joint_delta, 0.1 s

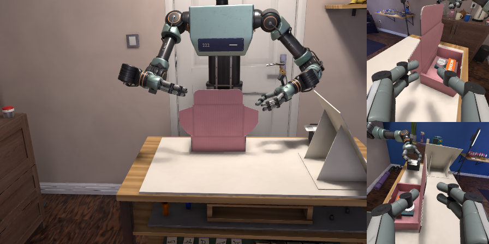R joints 33 13 76 86 -100 4, 568 -110 275, -2 95 -30, 98 9 20, 32, tips 0 -25 146, 12 24 147, -12 24 147. L joints -11 43 111 99 -53 25, 473 206 200, 45 -81 -38, -88 -48 0, 32, tips 0 25 145, 12 -24 146, -12 -24 146. Torso joints 772. Base. Camera 1880 166 592, -93 -20 -32, -20 98 -3

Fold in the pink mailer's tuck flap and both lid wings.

R503487498488497500501t500500500i500500500m500500500 L539476464486469501499t500500500i500500500m500500500 B500500500
